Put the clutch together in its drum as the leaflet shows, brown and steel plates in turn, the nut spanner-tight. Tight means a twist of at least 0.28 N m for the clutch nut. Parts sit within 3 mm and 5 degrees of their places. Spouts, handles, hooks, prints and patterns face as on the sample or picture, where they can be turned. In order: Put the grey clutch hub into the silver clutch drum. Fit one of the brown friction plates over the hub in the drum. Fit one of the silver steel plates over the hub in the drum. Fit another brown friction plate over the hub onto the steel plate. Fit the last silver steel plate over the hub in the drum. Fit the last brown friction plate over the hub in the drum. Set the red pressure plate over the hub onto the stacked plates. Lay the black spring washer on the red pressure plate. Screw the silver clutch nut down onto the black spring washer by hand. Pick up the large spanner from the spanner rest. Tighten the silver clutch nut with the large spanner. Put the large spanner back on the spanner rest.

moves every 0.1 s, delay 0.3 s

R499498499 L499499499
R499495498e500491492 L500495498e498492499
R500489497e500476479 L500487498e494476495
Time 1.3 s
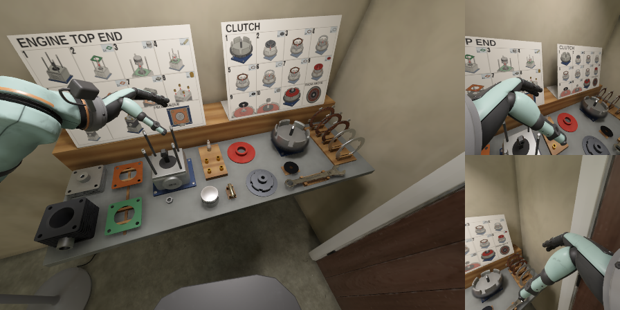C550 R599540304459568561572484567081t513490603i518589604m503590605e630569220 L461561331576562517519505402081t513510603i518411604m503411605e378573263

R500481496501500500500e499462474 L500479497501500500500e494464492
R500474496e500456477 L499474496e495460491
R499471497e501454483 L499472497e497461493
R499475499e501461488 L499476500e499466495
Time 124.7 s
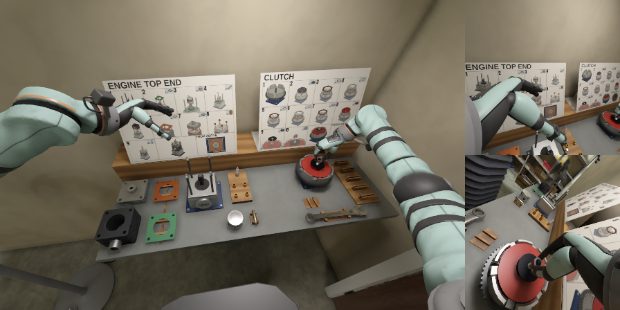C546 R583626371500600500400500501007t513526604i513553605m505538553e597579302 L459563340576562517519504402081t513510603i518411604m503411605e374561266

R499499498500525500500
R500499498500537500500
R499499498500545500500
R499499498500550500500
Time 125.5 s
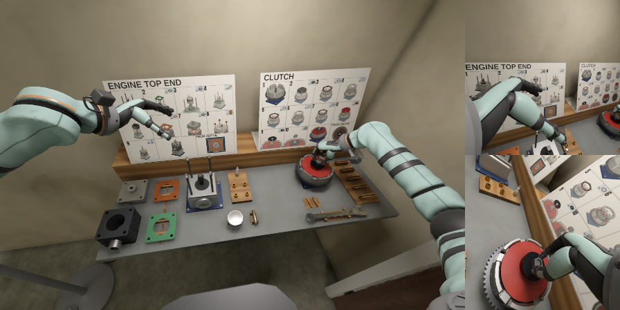C546 R583628370501600499426501567007t512526604i513553605m505538553e610586285 L459563340576562517519504402081t513510603i518411604m503411605e374561266

R498499499501554500500e483518508
R498499500500555500500
R498499500500554500500
R499499500500554499500
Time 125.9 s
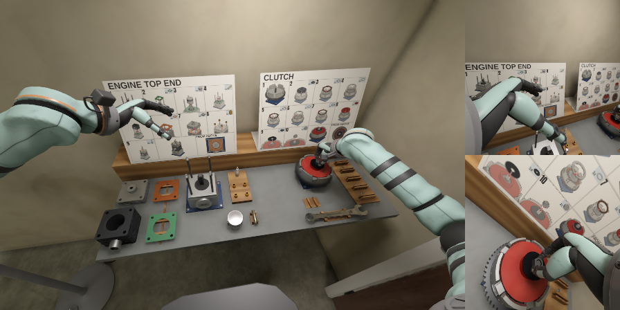C546 R583628370500600499508501600006t512527604i513553605m505538553e613588280 L459563341576562517519504402081t513510603i518411604m503411605e374561266

R499499500500554499500
R499498500500552499500
R499498501499548498500
R499498500499541498500e440503524
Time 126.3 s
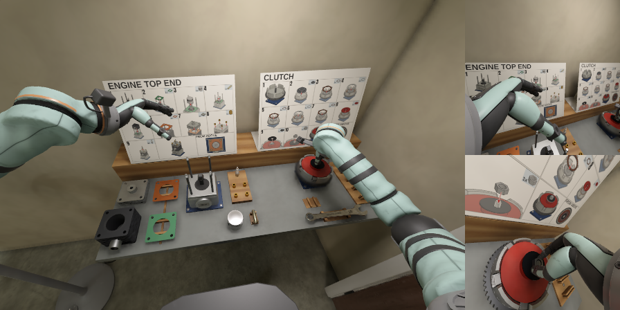C546 R583628371498600500579501562006t512527604i513553605m505538553e599597288 L459563341576562517519504402081t513510603i518411604m503411605e374561267

R498499499499531499500e448499519
R498499498499517499500
hold
hold
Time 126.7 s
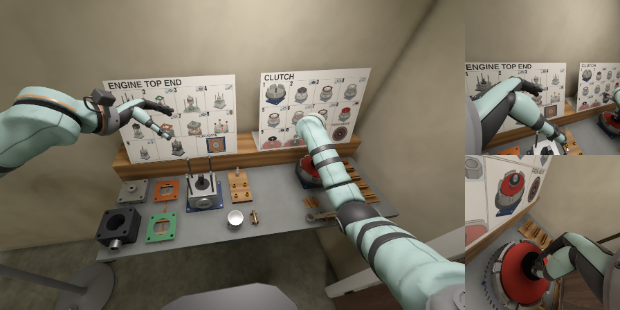C546 R583628371499600501600501499007t512527604i513553605m505537553e574603298 L459563340576562517519504402081t513510603i518411604m503411605e375561266

R499499499499498500500t502507498i501492498
R499499499499495500500t500502499i500497499e499501499
R499499499500486500500t500499500i500501500
R499498499500475500500t500499500i500501500
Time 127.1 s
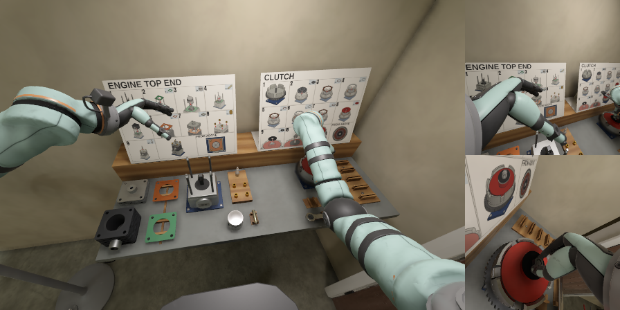C546 R583628371500600500599500489006t513527604i513554605m505537553e567602300 L459563340576562517519504402081t513510603i518411604m503411605e374561266

R500498499500464500500t499498500i500501500
R500499499500455500500t499497500i500501500
R500499498500450501500t500494500i501503499m500500501
R500499497500448501500t500494500m500499505
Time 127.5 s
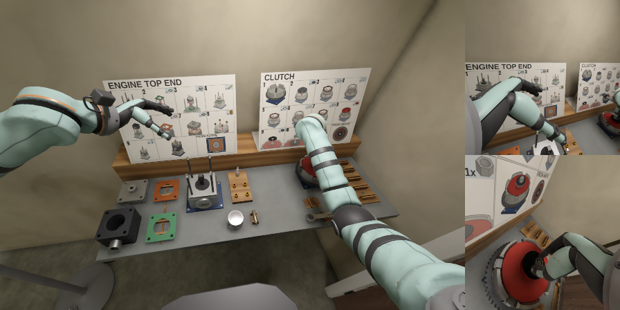C546 R583628371500600500598500519009t513527604i512557606m505537553e572605297 L459563340576562517519504402081t513510603i518411604m503411605e375561266

R500498498500448501500i500502500m500500505
R501498498500447501500m500500505
R501498499500447501500m500500505
R501497499500447501500m500500502
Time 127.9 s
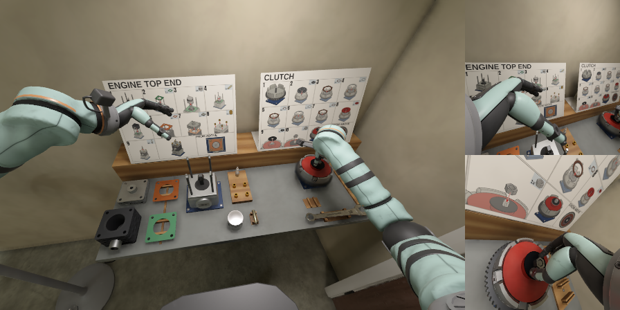C546 R582628370501600499558500582015t513521604i513560605m505537555e596602286 L459563340576562517519504402081t513510603i518411604m503411605e374561266

R502497500500447501500m500500502
R502497500500448502500m500500502
R502497501500448502500
R502497501500448501500
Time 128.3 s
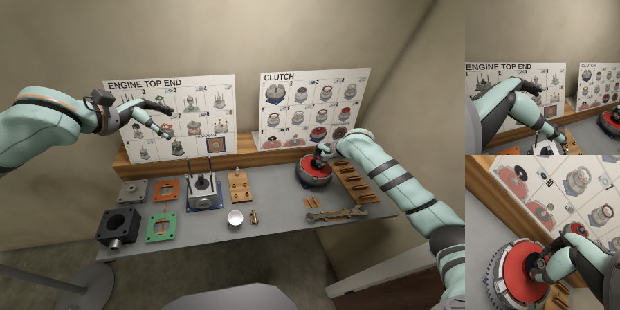C546 R582629370502600499480501598017t513520604i513560605m505537560e610593279 L459563340576562517519504402081t513510603i518411604m503411605e374561266

R500497500501449501500
R499497500501452501500
R499497500500459500500
R499497499500469499500t500502501i500496500
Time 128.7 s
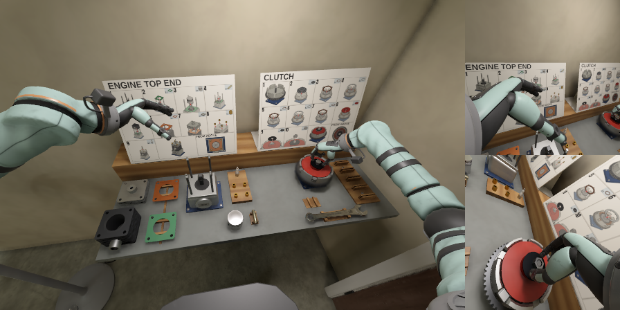C546 R583628370500600499416501555017t513520604i513560605m505537562e609587286 L459563340576562517519504402081t513510603i518411604m503411605e374561266

R499497498500484499500t500504501i500494500
Rt500504500i500494500
R500498498500502500500t500505500i500494500
R500498499500505500500t500505500i501494500
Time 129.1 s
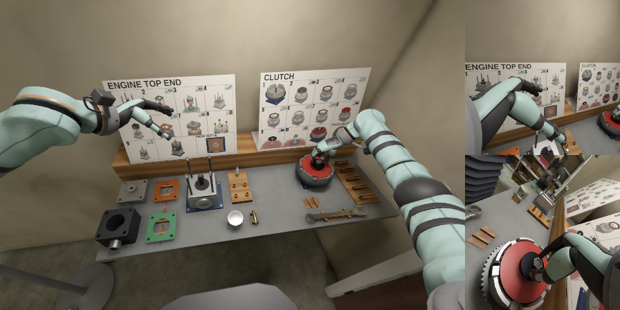C546 R583628370500600500400500502015t513520604i513559606m505537562e598581300 L459563340576562517519504402081t513510603i518411604m503411605e374561266

R500498499500514500500t500500499i501494500
R500499499500525500500t500502499i500497499
R500499499500536500500t501507498i501494498m500500499e521517470
R500499499500545500500t501512497i501490496m500500497
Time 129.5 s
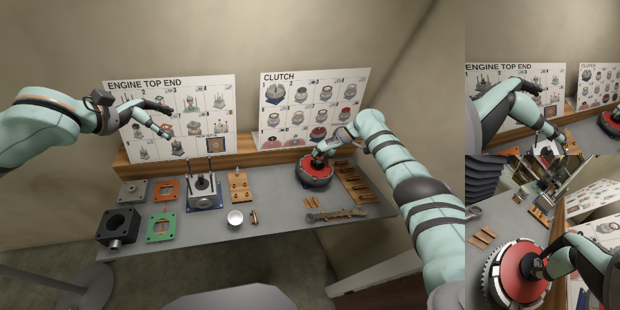C546 R583628371500600500400500507009t513524605i513553606m505537562e598581301 L459563340576562517519504402081t513510603i518411604m503411605e374561266

R501498499501550500500t502513497i502489496
R500498498501552500500m500500497
R499498498501553500500m500500497e511504480
R499498499501553500500
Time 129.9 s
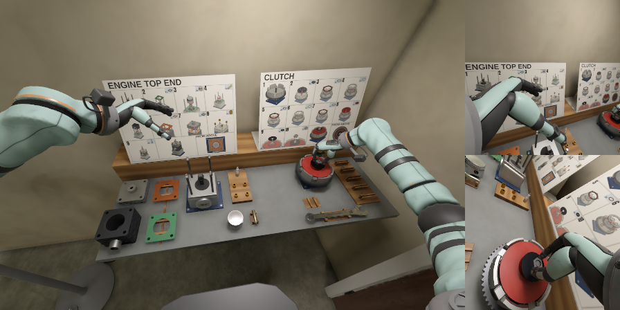C546 R583628371501600499421501562008t512524604i513551605m505537560e607587288 L459563340576562517519504402081t513510603i518411604m503411605e374561266

R499498499501553500500m500500497
R499498499501553500500
R499498499501553500500e473521516
R499498499500554500500t503511497m500500498
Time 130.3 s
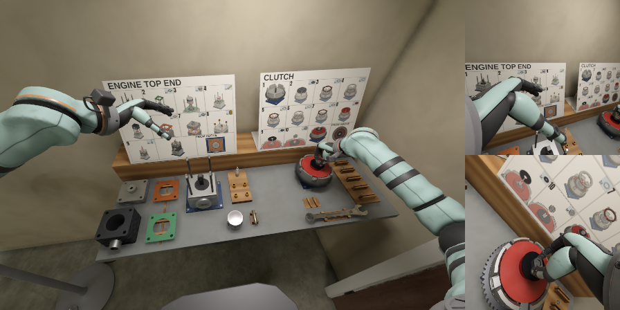C546 R583628371500600499490501599007t512525604i513552605m505537557e612589279 L459563340576562517519504402081t513510603i518411604m503411605e374561266

R499498499500554499500
R499498499500553498500
R499498499500551499500t504511497m500501498
R499498499500548499500
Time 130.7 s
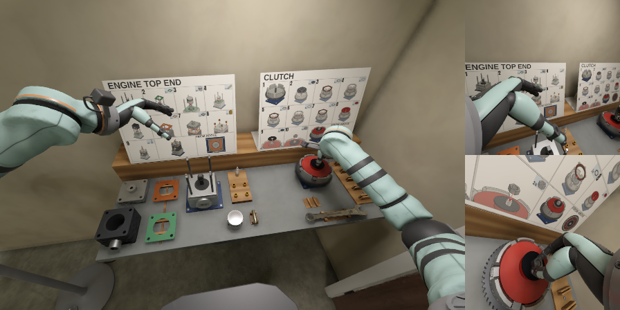C546 R583628371499600500557501582007t512525604i513552605m506537555e602597285 L459563340576563517519504402081t513510603i518411604m503411605e374561266

R499498499499540499500e441501524
R498498499499531499500
R498498499499517498500e471494512
R498498499
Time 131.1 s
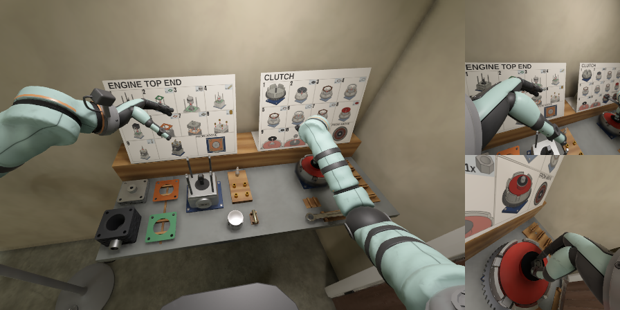C546 R584628371499600501598501518008t512525604i513551605m506538553e579603295 L459563340576562517519504402081t513510603i518411604m503411605e374561266

hold
R499498499500500500500
hold
Rt503508498i501491498
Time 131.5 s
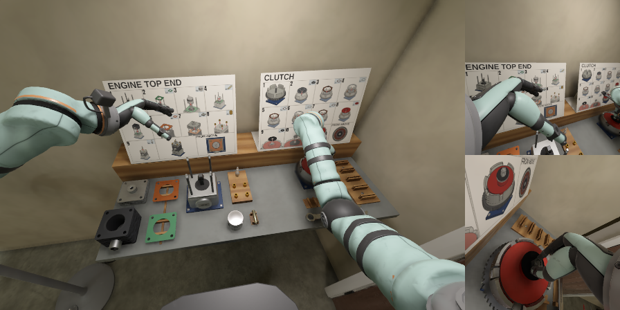C546 R583628370500600500599500489007t512525604i513552605m506538553e565603300 L459563340576562517519504402081t513510603i518411604m503411605e374561266

R499498499499499500500t501503499i500497499
R499498499499495500500t500499500i500501500
R499498499500485500500t500498500e509507492
R500498499501475500500t500497500i501501500
